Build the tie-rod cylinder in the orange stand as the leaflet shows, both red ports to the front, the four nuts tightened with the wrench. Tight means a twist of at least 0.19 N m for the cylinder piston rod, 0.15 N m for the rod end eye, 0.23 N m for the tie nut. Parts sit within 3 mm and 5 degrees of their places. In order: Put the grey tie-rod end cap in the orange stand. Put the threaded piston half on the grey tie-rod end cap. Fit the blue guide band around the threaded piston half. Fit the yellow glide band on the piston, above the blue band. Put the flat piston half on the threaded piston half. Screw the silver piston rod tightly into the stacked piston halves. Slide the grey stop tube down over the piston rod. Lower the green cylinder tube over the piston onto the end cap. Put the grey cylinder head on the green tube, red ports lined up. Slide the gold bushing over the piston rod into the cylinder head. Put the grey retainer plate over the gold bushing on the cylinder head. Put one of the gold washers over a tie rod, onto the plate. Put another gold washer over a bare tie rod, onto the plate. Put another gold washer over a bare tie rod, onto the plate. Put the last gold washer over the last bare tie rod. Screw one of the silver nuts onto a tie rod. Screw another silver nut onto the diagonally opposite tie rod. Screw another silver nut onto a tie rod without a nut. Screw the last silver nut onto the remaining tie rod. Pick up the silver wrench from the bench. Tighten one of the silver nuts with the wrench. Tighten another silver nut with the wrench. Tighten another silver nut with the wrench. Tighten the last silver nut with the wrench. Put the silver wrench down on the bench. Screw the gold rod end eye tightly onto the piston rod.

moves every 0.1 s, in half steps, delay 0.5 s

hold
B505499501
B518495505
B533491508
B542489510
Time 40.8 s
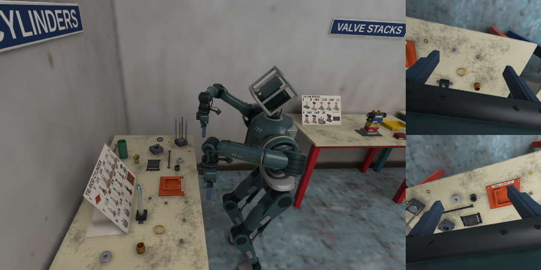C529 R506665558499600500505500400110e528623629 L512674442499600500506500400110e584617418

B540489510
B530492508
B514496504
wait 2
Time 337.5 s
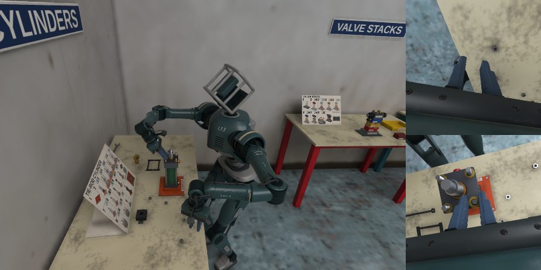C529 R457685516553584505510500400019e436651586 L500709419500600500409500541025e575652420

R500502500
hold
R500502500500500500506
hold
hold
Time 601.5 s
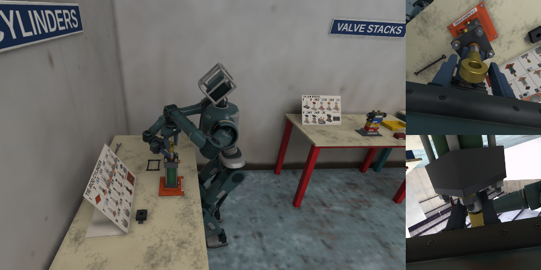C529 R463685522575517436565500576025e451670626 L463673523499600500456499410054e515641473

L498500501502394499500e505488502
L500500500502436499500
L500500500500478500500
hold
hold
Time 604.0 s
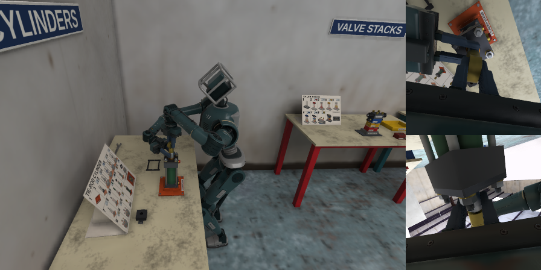C529 R463685522575517436565500576025e451670626 L463673524499600500578501437018e516637474

L499502498500612500500
L499502498500612500500e497506499
L500502500500612500500
L500502500500612500500
L500502500500612500500
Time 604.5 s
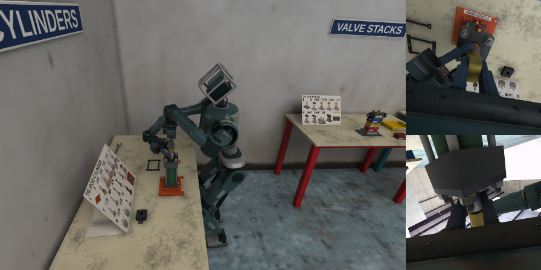C529 R463685522575516436565500576025e451670627 L463673523499600500491500400018e515640473

L500502500500612500500e499506498
L500502500500614500500
L501502502500614500500
L501502502500612500500e497506499
L501502502500612500500
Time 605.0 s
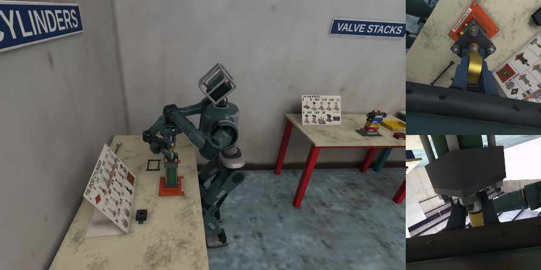C529 R463685522575516436565500576025e451670627 L463673523499600500409499460018e514643473

L501502502500614500500
L503502501500614500500
L503502501500612500500e499506498
L503502501500612500500
L503502501500612500500
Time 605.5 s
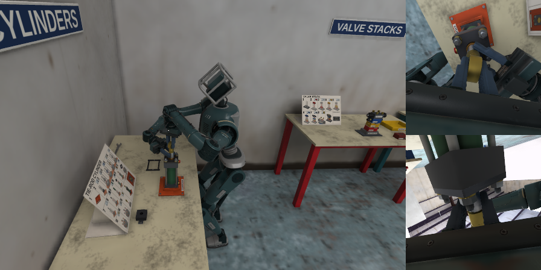C529 R463685522575517436565500576025e451670627 L462673523499600500421499561018e512644473

L503502501500612500500
L504502500500606500500e500504500
L504502500500566500500
L504502498500522500500
L502502499500504500500
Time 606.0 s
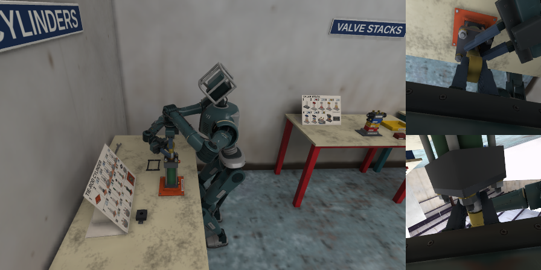C529 R463685522575517436565500576025e451670626 L462673523499600500515500599018e511647473

hold
L502502499500500500536
hold
hold
hold
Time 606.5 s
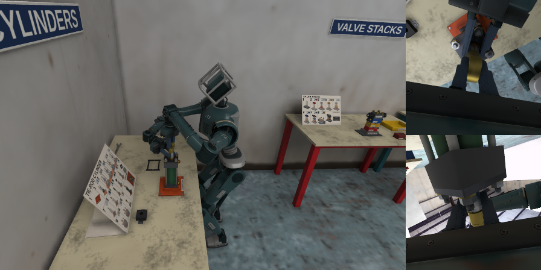C529 R463685522575517436565500576025e451670626 L462673523499600500561501579018e510647473

hold
hold
L500500500500492500500
L500500500500456500500
L500500500500418500500
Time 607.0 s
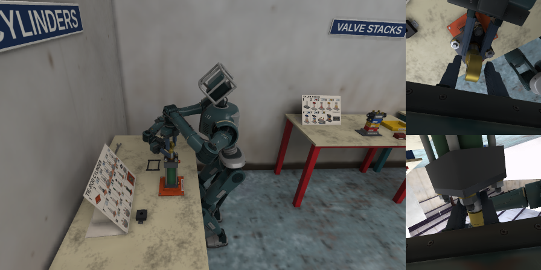C529 R463685522575516436565500576025e451670626 L462673523499600500562501579045e511647473

L501500497500400500500
L501500497500396500500e508490499
L500500500500396500500
L500498500500398500500
L500500500500398500500
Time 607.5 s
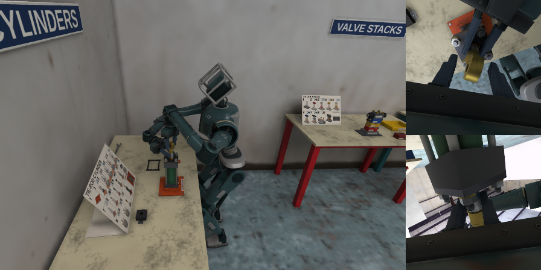C529 R463685522575516436565500576025e451670627 L462673523499600500533500594054e511647473

L502500499500404500500e507488501
L502500499500440500500
hold
hold
L498500501500500500500
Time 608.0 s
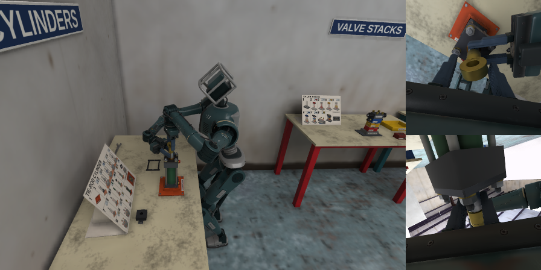C529 R463685522575516436565500576025e451670626 L462673523499600500440500580054e512645473

hold
L500500500
L500500500500500500460
L500500500500500500460
L500500500500500500460
L502500499500500500460
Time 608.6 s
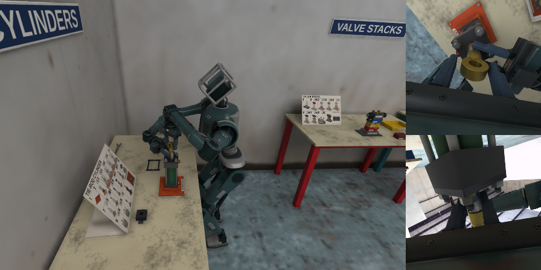C529 R463685522575516436565500576025e451670626 L462673523499600499421499561054e513644473

L502500499500500500490
L502500499500500500490
L502500499500508500490
L500500500500548500500
L500502500500588500500
L500502500500606500500
